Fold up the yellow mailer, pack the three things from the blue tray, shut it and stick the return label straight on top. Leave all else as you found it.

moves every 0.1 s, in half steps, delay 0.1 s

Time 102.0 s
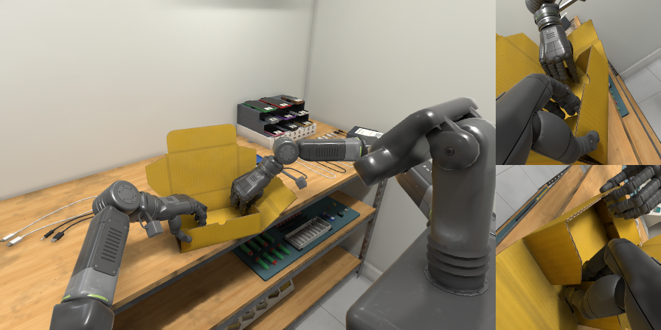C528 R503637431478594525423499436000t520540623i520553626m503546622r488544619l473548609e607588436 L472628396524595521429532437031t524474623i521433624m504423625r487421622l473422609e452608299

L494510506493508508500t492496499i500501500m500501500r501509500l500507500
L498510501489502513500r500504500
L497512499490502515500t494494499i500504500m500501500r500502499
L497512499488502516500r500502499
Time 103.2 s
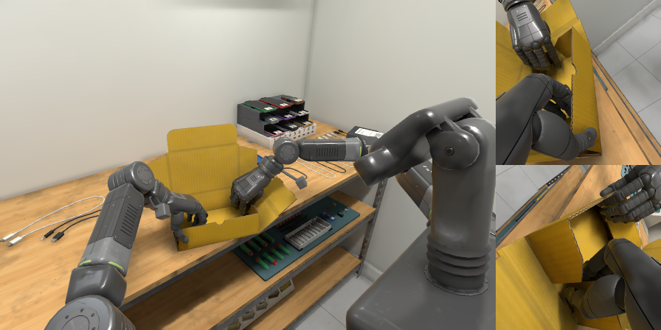C528 R503637431478594525423499436000t520540623i520553626m503546622r488544619l473548609e607588436 L470630396503600503422504438025t523469623i520432625m504426625r487425622l473431609e454601308

hold
hold
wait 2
R506520494
R506508494499494494500 L499506494498500501500
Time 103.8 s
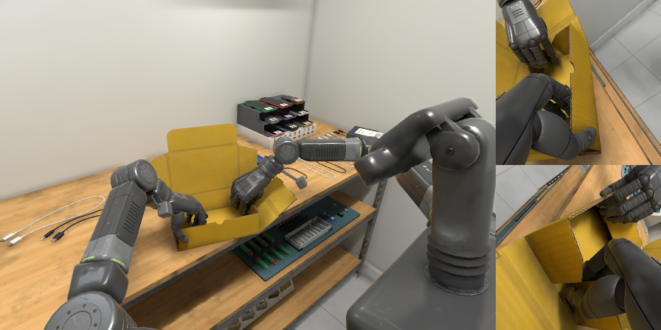C528 R503637431478594525423499436000t520540623i520553627m503546622r488544619l473548609e607588436 L469631396500600501421501438024t523468623i520431625m504426625r487425622l472432609e454600309

R510504490500484496500 L513506483498492501500
R513504483499472498500 L533504469498482501500e486498455
R518504478499464498500 L548504459498476501500t494498499i501505499m500502499l500502500e484496444
R519506477499460498500 L555502455498476501500
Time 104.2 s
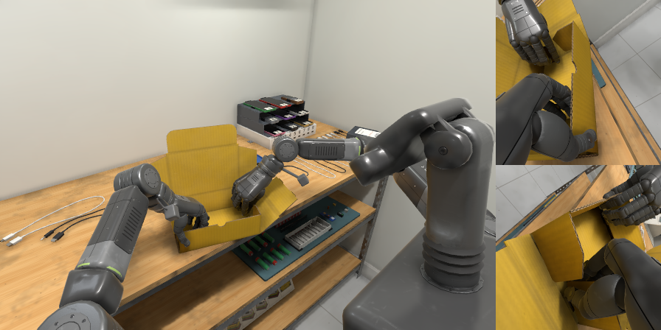C528 R505636430477595522430500429000t520541623i521554627m503546622r488544619l473548609e608589436 L472631393500600500427500432025t521471624i520434625m504427625r487426622l472432609e453601305

R518506478499460498500 L556502456500476500500
R514506480499464498500 L555502459499476498500
R509506483499474498500 L556502461499474498500
L551502464499476498500
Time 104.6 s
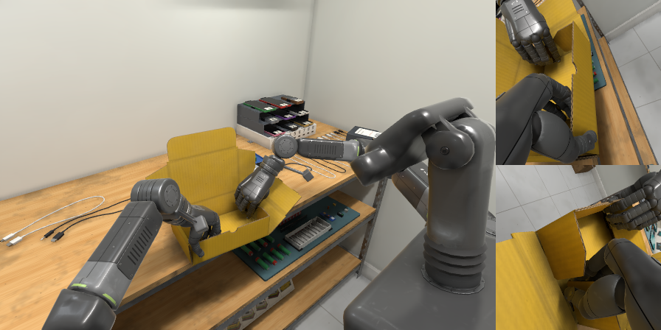C528 R507636427473595517448501415000t520541623i521554627m503546622r488544619l473548609e607592436 L482631385500600501440500420025t521472624i520436625m504428624r487427622l472433609e451600294

L536502475499484498500
hold
R501506497
hold
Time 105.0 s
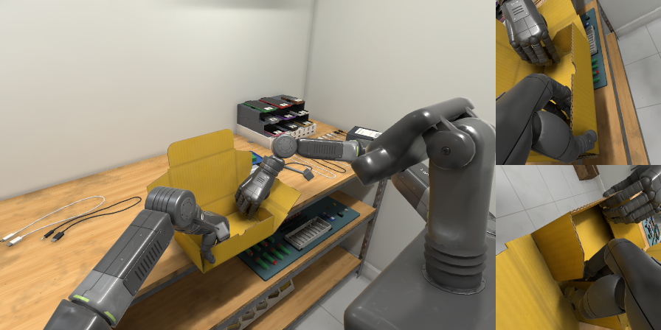C528 R508636426473595516451501413000t520541623i521554627m503547622r488544619l473548609e607593436 L487631381500600501448501414025t521471623i520435625m504428624r487427622l472433609e450599289

hold
B504500500
B515500500
B529500500
B539500500
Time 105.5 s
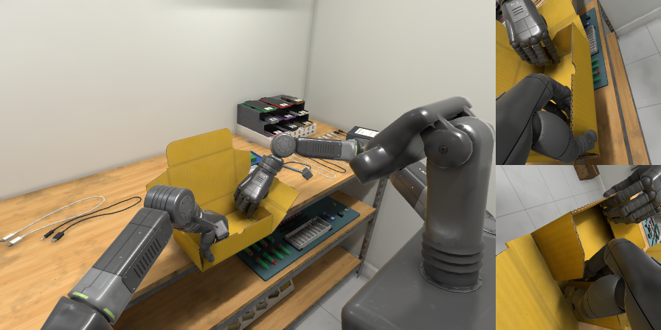C528 R507636427473595516451501413000t520541623i521554627m503547622r488544619l473548609e605593438 L486631382500600501448501414025t521471623i520435625m504428624r487426622l472433609e448599291

B542500500
B537500500
L503502498498502501500 B524500500
hold
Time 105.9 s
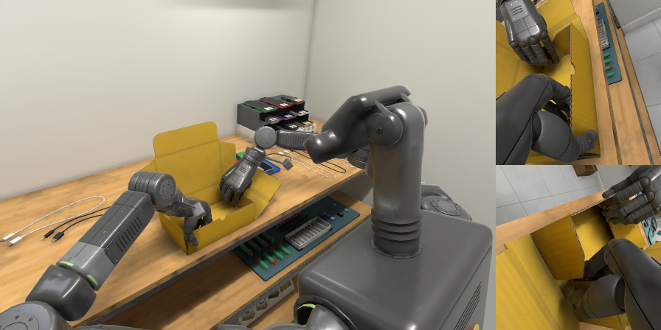C528 R494636441473595516451500413000t520541623i521553627m503547622r488544619l473548609e594593450 L474631396501600500448500415025t522472623i520436625m504428624r488427622l472433609e438599303

hold
hold
hold
hold
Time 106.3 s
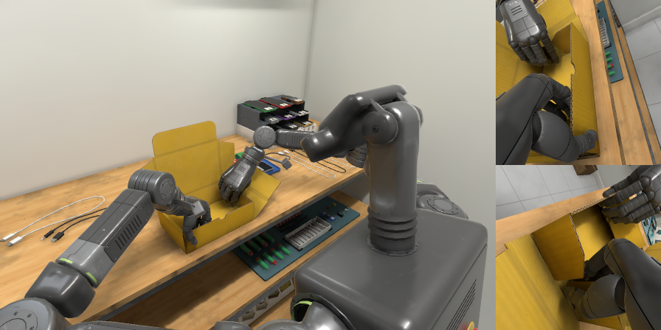C528 R494636441473595516451501413000t520541623i521554627m503547622r488544619l473548609e593593452 L474631396500600500448500414025t522472623i520435625m504428624r487426622l472433609e436599305

hold
hold
R500498500500500500500t501526487i498481492m502495497r500499500 L500498500500500500500
Rt500505499i500497499m500499500r500499500
Rt500499500i500501500m500501500r500501500l500501500
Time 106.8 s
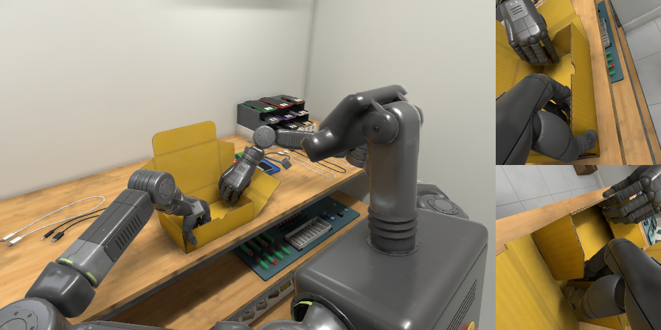C528 R494636442473595516451501413000t520541623i521554627m503547622r488544619l473548609e593593452 L474631396500600500449500414025t522471623i520435625m504428624r488426622l472433609e436599305

Rt500499500i501501500m499501500r500503500l500502500
Rt499498500i500501500m499502500r500504500l500503500
Ri500502500m499503500r500504500l500503500
Rt498492500i500510499m499509500r499507501l499509500
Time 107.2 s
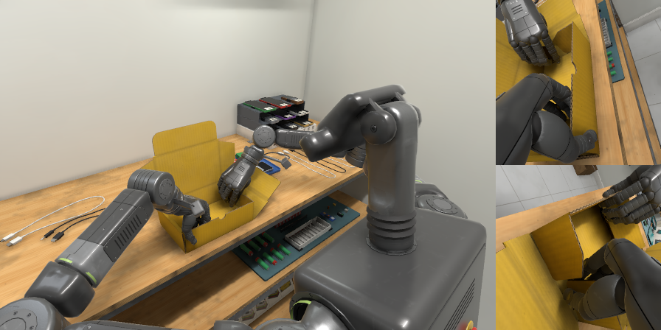C528 R494636442473595516451501413000t521538623i521556627m502549623r488547619l473550609e593593452 L474631396500600500449500414024t522471623i520435625m504428624r487426622l472433609e436599304

R502500499t496491500i500512499m500510501r499512502l499512501
Rt495492500i500506498m501508502l499509500
Rt496496501i500499499m501504502r500508502l500506500
R502488496t497493501i499500500m502506501r500508501l500507500 Lt495494499
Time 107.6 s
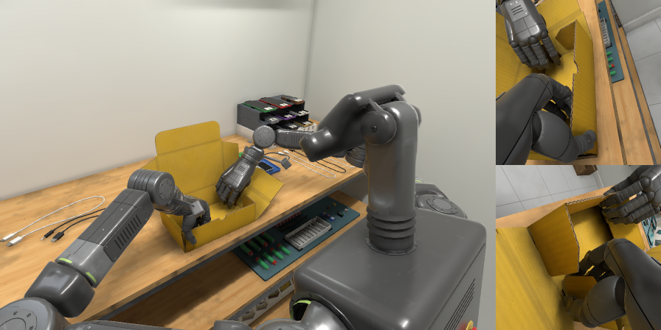C528 R494636442473595516451501413017t516530623i521565625m502560624r487558621l472561609e593593452 L474631396500600500448500414025t521471623i520436625m504428624r487425622l472433609e436599304

R508462493t498493501i500501500 Lt495492498i500503499m500501500
R510436490t499493500i500504500m501507500r500507500l500507500
R511426487t500492500i500509500m500510501r500510500l500510500 Lt496491498i501504499m500502500
R511430487t501488500i500513500m500514500r500512500l500514500e498466497
